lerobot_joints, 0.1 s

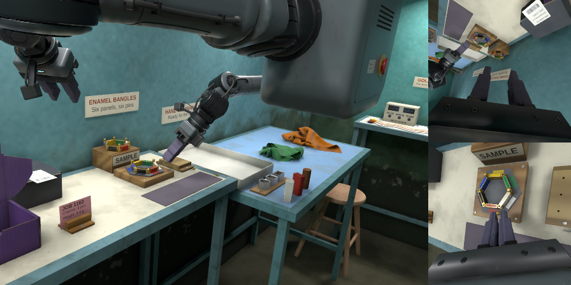R joints 51 42 -78 118 -46 -41 -57, 444 -41 73, 42 41 -81, 28 -91 -32, 7. L joints 71 90 -68 122 -49 21 71, 449 304 289, 37 -63 -68, 86 50 0, 34. Torso joints 557. Base. Camera -237 770 436, 52 -81 -28, -82 -56 9
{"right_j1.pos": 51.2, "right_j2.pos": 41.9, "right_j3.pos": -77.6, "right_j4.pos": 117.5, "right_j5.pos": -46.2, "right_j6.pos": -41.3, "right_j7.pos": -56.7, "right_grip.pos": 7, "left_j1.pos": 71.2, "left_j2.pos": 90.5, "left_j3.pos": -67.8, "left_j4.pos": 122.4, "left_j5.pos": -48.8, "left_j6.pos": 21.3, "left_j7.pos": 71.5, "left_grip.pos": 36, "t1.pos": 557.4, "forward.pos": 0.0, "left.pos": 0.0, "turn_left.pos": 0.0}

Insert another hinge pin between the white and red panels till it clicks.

{"right_j1.pos": 53.9, "right_j2.pos": 38.5, "right_j3.pos": -81.2, "right_j4.pos": 116.9, "right_j5.pos": -46.1, "right_j6.pos": -49.0, "right_j7.pos": -66.2, "right_grip.pos": 0, "left_j1.pos": 71.2, "left_j2.pos": 90.5, "left_j3.pos": -67.8, "left_j4.pos": 122.5, "left_j5.pos": -48.8, "left_j6.pos": 21.3, "left_j7.pos": 71.5, "left_grip.pos": 36, "t1.pos": 557.4, "forward.pos": -0.1, "left.pos": 0.1, "turn_left.pos": 0.0}
